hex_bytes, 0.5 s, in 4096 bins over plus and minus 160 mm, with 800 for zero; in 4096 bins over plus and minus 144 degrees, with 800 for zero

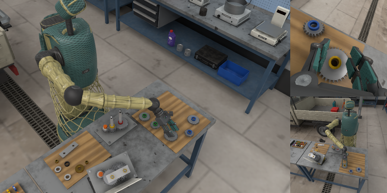R 245 1387 1020, 60 71 -38, -54 0 -84, 50. Base. Camera 1455, 3 72 69, 100 -5 0

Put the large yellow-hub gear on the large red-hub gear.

7927F58768008008008D2800800800
